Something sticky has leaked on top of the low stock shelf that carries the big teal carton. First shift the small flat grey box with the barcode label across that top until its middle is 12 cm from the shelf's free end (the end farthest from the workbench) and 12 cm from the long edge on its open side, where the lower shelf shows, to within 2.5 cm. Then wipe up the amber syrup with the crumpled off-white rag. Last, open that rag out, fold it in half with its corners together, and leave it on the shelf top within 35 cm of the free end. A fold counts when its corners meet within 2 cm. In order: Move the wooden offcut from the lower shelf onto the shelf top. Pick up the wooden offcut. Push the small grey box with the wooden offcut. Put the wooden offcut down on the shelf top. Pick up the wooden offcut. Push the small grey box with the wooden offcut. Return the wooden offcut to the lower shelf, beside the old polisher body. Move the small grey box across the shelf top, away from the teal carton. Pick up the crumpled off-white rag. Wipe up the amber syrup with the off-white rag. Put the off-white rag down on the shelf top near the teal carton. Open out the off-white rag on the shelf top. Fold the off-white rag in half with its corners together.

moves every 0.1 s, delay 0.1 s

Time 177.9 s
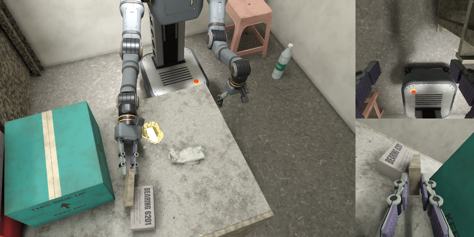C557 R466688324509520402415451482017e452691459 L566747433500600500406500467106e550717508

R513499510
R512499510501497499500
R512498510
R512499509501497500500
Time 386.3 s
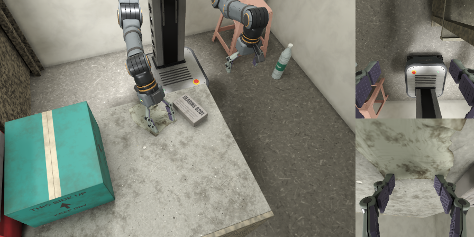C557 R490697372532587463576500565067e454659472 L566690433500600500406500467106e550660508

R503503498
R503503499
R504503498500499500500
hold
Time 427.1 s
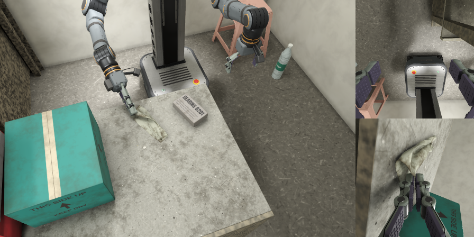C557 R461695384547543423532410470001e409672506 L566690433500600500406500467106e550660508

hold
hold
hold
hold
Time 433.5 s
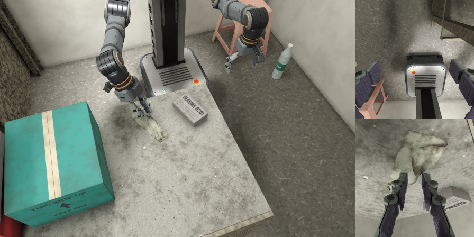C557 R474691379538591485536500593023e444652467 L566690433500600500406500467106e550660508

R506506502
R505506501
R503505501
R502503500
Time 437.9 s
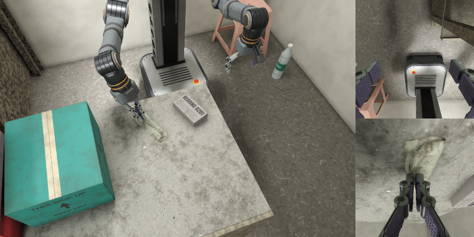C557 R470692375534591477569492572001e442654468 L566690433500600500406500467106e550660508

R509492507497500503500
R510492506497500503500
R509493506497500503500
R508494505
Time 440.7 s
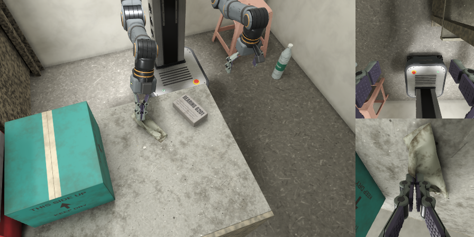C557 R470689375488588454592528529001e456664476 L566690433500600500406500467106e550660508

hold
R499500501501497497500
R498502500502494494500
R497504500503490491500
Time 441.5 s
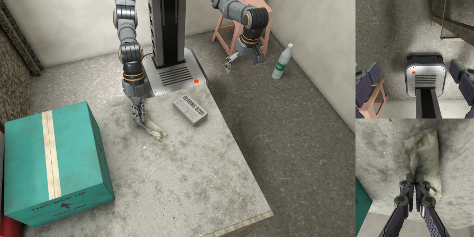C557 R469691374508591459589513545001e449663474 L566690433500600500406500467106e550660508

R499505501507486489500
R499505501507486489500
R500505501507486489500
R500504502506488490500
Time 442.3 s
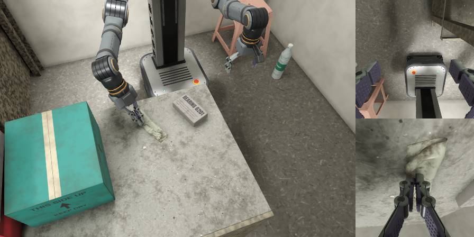C557 R468695374537590479572486568001e442652467 L566690433500600500406500467106e550660508

hold
R500498502
hold
hold
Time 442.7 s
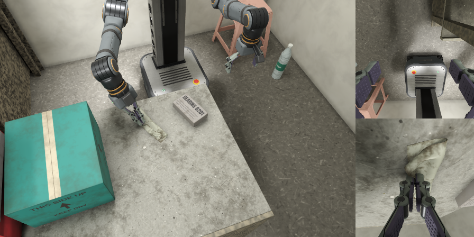C557 R468695374537590479572486568001e442652467 L566690433500600500406500467106e550660508

hold
R500498502499500502520
R500497501497500503500
R499498500496500504500
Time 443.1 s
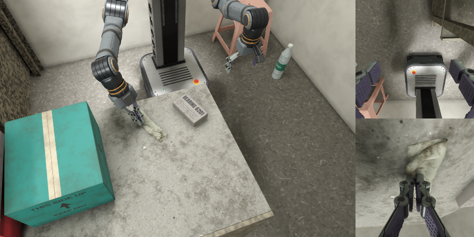C557 R468695374536591479572487568003e442652467 L566690433500600500406500467106e550660508

R498498499496500504500
R497499498496500504500
R497498497496500504500
R497499496496500504500
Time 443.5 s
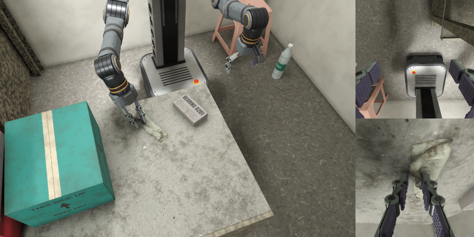C557 R467695373532591474573494568021e442654468 L566690433500600500406500467106e550660508

R497498495496500504500
R496499493495500505500
R495498491493500505500
R495498491493500504500
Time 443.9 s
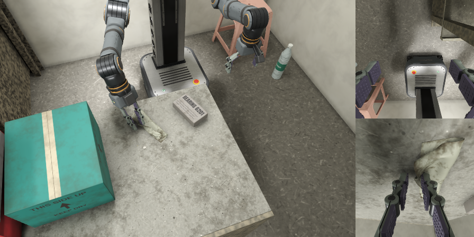C557 R466695370527591469573501569021e443654468 L566690433500600500406500467106e550660508

R495496491494500502500
R497492494496500501500
R500487497497500499500
R505482502498500497500
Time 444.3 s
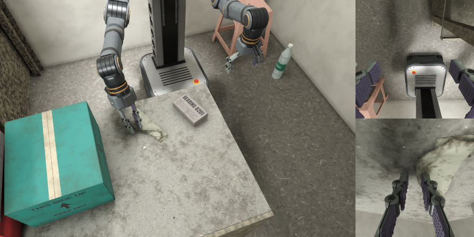C557 R465694367525590463573508568021e443654468 L566690433500600500406500467106e550660508

R509481507498500495500
R514482512499499494500
R518486516499498493500
R519489516500498493500
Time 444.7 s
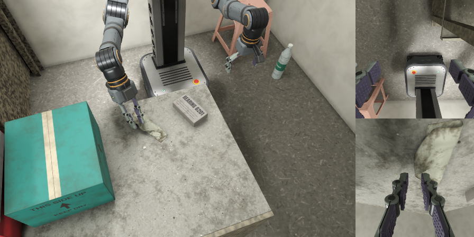C557 R468688369530587462573505569021e441656470 L566690433500600500406500467106e550660508

R516492514500499494500
R510495509500499496500
R505497505
hold
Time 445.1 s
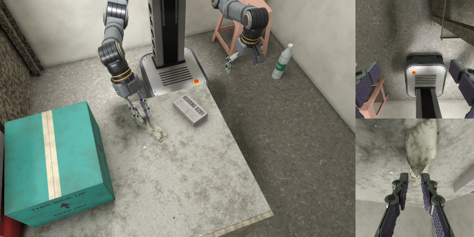C557 R473685373536585462572501570021e440659472 L566690433500600500406500467106e550660508

hold
hold
hold
hold
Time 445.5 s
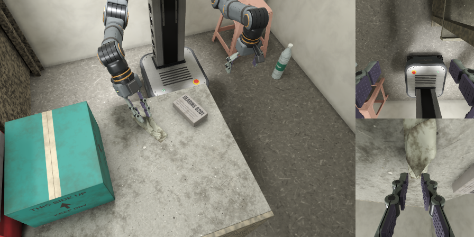C557 R473686373537585462572500570021e440660472 L566690433500600500406500467106e550660508

hold
hold
hold
hold
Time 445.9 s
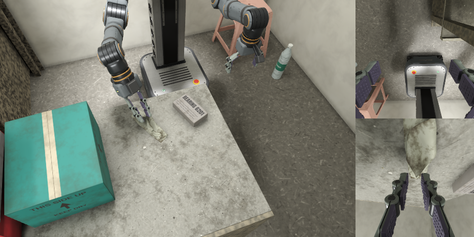C557 R473686373537585462572500570021e440659472 L566690433500600500406500467106e550660508

R499500501
R496502500501500501500
R493505499
R492506498502500501500
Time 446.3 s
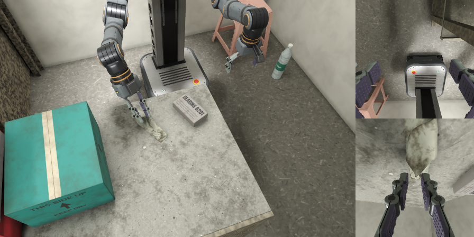C557 R472686373536585463571500570021e440659472 L566690433500600500406500467106e550660508

R492507499502500501500
R493507499502500501500
R494507500503500500500
R495508500503500499500
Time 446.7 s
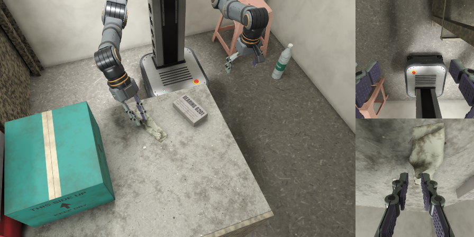C557 R469689372536587465571499570021e440658471 L566690433500600500406500467106e550660508

R496508500504500499500
R497508500504500499500
R498506500503500499500
R498505501502500499500
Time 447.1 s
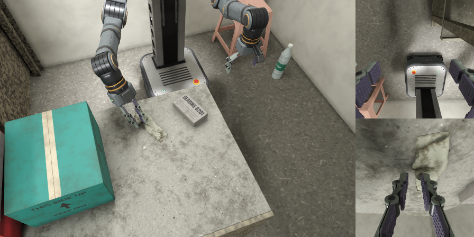C557 R468693371537588470571494570021e440655469 L566690433500600500406500467106e550660508

R499502501
hold
hold
hold
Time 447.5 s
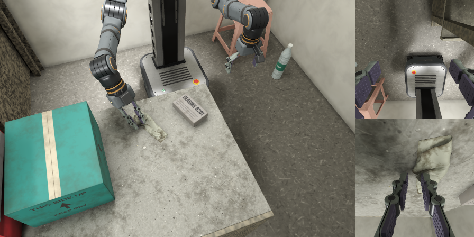C557 R467694371538588471571493570021e440654469 L566690433500600500406500467106e550660508

hold
R499496501500501500512
R498493500501501501530
R497491499
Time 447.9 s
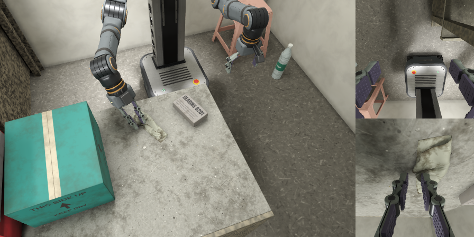C557 R467694371538588471571493570022e440654469 L566690433500600500406500467106e550660508

R498492499
R499495500
hold
R500498501
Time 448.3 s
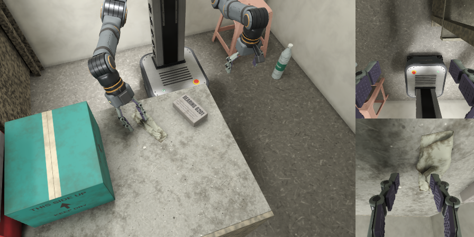C557 R466692370537588471572493569051e441652467 L566690433500600500406500467106e550660508

hold
hold
hold
hold
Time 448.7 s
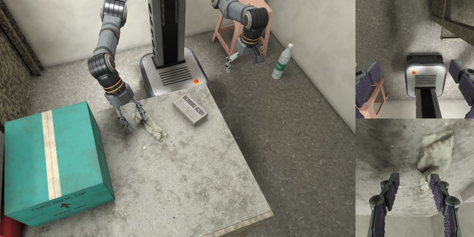C557 R466692370537588471572493569051e441652467 L566690433500600500406500467106e550660508

hold
hold
R500496503499500500500
R499492505498500500496
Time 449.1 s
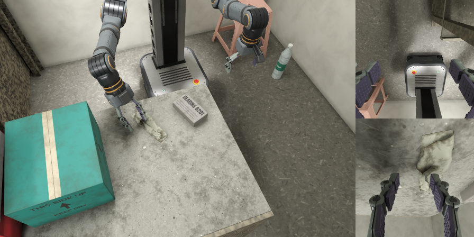C557 R466692370537588471572493569051e441652467 L566690433500600500406500467106e550660508

R497489507498500501500
R496489510498499501491
R494491514498499501500
R492495518498500502494
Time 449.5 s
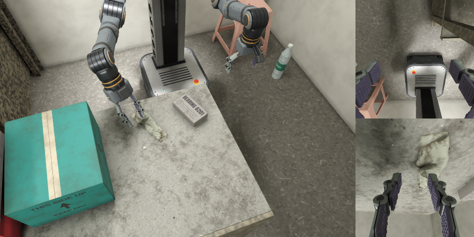C557 R465689372536588469572495570042e439654469 L566690433500600500406500467106e550660508

R491497521498500502500
R491499522498500502497
R492499520
R494499516499500501500
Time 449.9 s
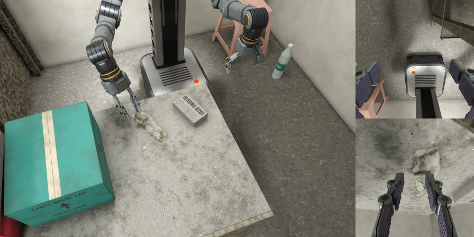C557 R462688379534588467572499570035e433660475 L566690433500600500406500467106e550660508

R496498510
hold
R500499502
hold
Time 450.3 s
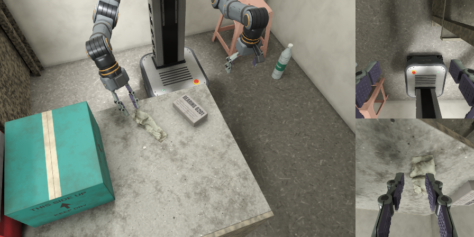C557 R460688382533588466572500570035e429663478 L566690433500600500406500467106e550660508

hold
R503500499502502502500
R505501496505505503495
R508503492509508505500
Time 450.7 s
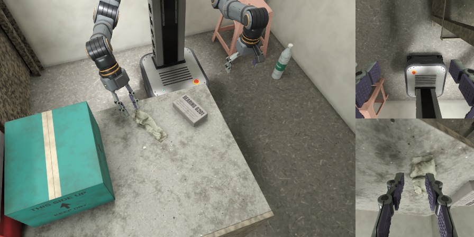C557 R460688382532589467573500569035e429663478 L566690433500600500406500467106e550660508

R509505490512511506493
R509506491512511506500
R508506493511511506500
R506506495508508504500
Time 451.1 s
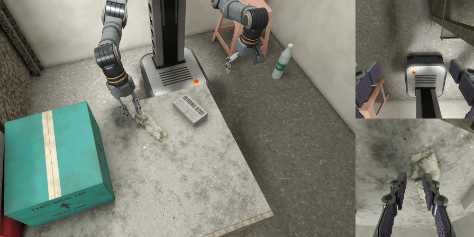C557 R463691378523594476581496559028e440657471 L566690433500600500406500467106e550660508

R505506497504505503500
R504506499502503502500
R503507500
R502506500501502501500
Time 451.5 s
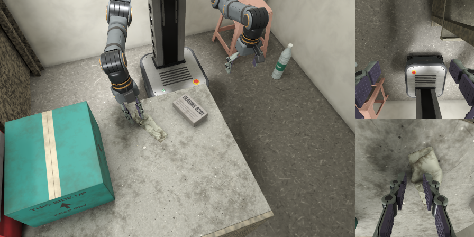C557 R465693376518597481584495553028e445653467 L566690433500600500406500467106e550660508

R501505501
hold
hold
hold
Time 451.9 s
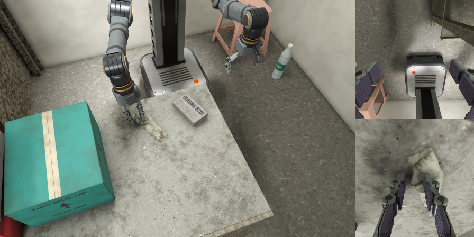C557 R465695376517597482585495552028e447652467 L566690433500600500406500467106e550660508

hold
hold
hold
R501499502500500501490
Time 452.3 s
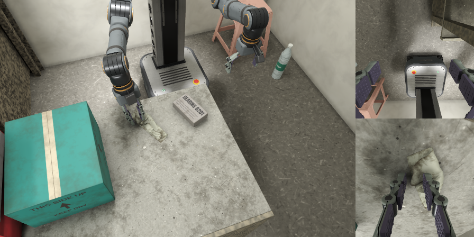C557 R465695376517597481585495552028e447652467 L566690433500600500406500467106e550660508

R501499503500500502472
R501499503499500502500
R501499503499500502500
R501499502499500502500
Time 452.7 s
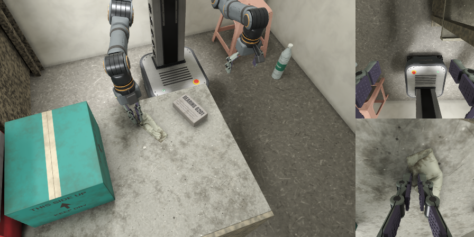C557 R465696376515597481585497552003e447653467 L566690433500600500406500467106e550660508

hold
hold
hold
hold
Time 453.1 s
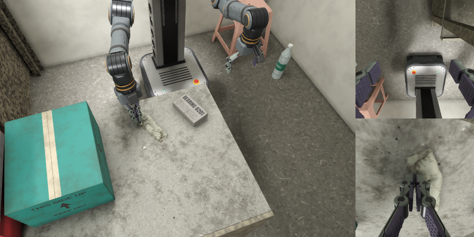C557 R466696376514597481585498552001e447653468 L566690433500600500406500467106e550660508

R500497503499500500500
R500494505
R500492506498499500500
R501490507497498499500
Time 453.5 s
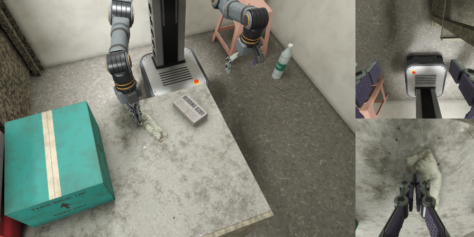C557 R466695377514597480585499552001e447654468 L566690433500600500406500467106e550660508

R501490508497498499500
R501491509497498499500
R501491509498497499500
R501492509498497499500
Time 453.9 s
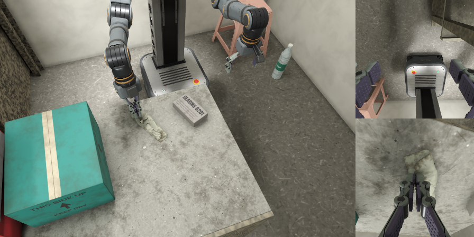C557 R466692379515596476584500554001e445658471 L566690433500600500406500467106e550660508

R502492510498497498500
R502493510498497498500
R502493511497497498500
R502493510498497499500
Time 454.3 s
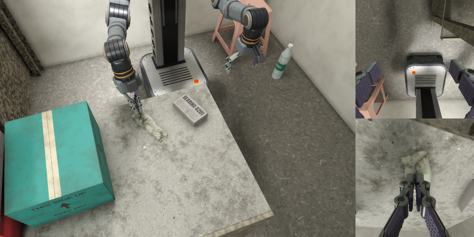C557 R466690382518595475582500557001e442661473 L566690433500600500406500467106e550660508

R502494510498497499500
R502494508499498499500
R501496505499498499500
hold
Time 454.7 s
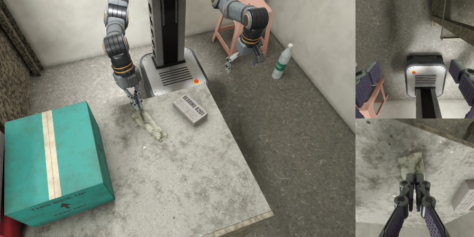C557 R467688385520594473580500560001e440663475 L566690433500600500406500467106e550660508

hold
hold
hold
hold
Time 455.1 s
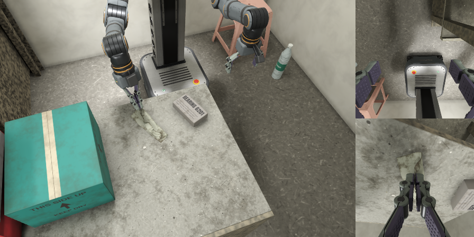C557 R467688385521594473580500561001e439663476 L566690433500600500406500467106e550660508

hold
R501499502
R502498503500502500500
R504498504500503500500
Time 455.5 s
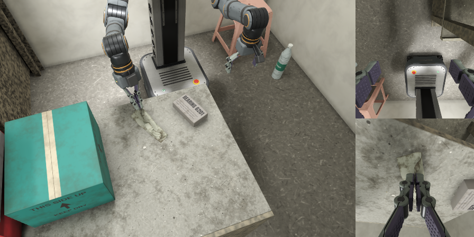C557 R467688385521594473580500561001e439663476 L566690433500600500406500467106e550660508

R506497506500505500500
R508497507500506500500
R506497506501510497500
R502499504503513493500
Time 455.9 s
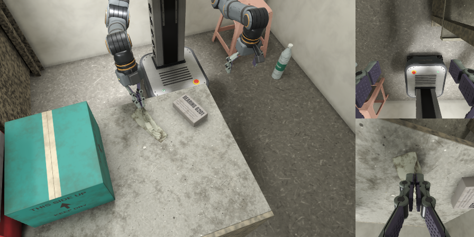C557 R469687387519594472583500555001e440665477 L566690433500600500406500467106e550660508

R497501501504513490500
R493502498505512488500
R492502497504511487500
R492501496504511486500
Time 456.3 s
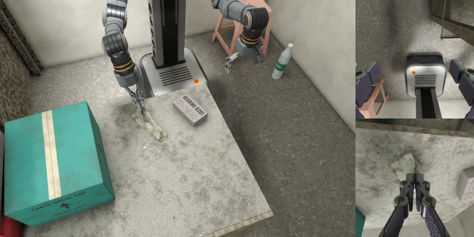C557 R468688387526593473590487541001e438664477 L566690433500600500406500467106e550660508

R492502497503510486500
R492503497503509487500
R492504498503508487500
R493505498503508487500
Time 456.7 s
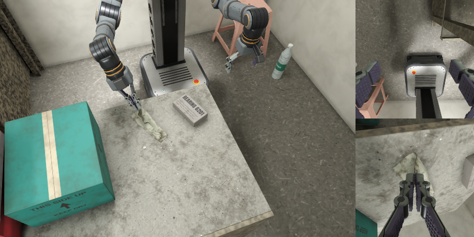C557 R465689385538589473591470529001e431663477 L566690433500600500406500467106e550660508

R493505499503508487500
R493505499502508487500
R494505499502508487500
R494506499502508488500
